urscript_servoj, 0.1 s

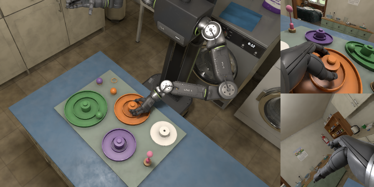R joints 125 52 -104 123 18 -81 171, 579 -189 470, 92 40 0, 39 -90 21, 81, tips 13 -10 103, 18 89 104, 3 90 105, -11 90 102, -24 88 86. L joints 47 54 -71 116 5 -49 135, 558 133 42, 43 -68 -59, -84 -54 0, 48, tips 13 -7 105, 20 -67 105, 6 -68 105, -8 -33 55, -18 -33 50. Torso joints 666. Base. Camera 1065 539 1076, -47 -34 -81, -68 73 8
servoj([2.1873, 0.9114, -1.8124, 2.1453, 0.3168, -1.4146, 2.9800]) # right
rq_move(0) # right
set_thumb([0.013, -0.010, 0.103]) # right
set_index([0.018, 0.089, 0.104]) # right
set_middle([0.003, 0.090, 0.105]) # right
set_ring([-0.011, 0.090, 0.102]) # right
set_little([-0.024, 0.088, 0.086]) # right
servoj([0.8148, 0.9407, -1.2343, 2.0331, 0.0868, -0.8563, 2.3609]) # left
rq_move(103) # left
set_thumb([0.013, -0.007, 0.105]) # left
set_index([0.020, -0.067, 0.105]) # left
set_middle([0.006, -0.068, 0.105]) # left
set_ring([-0.008, -0.033, 0.055]) # left
set_little([-0.018, -0.033, 0.050]) # left
set_torso([0.666])
set_base([0.000, 0.000, 0.0000])

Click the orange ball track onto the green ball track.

rq_move(134) # left
set_thumb([0.013, -0.015, 0.104]) # left
set_index([0.019, -0.062, 0.105]) # left
set_middle([0.005, -0.063, 0.105]) # left
set_ring([-0.008, -0.034, 0.054]) # left
set_base([0.000, 0.000, 0.0003])
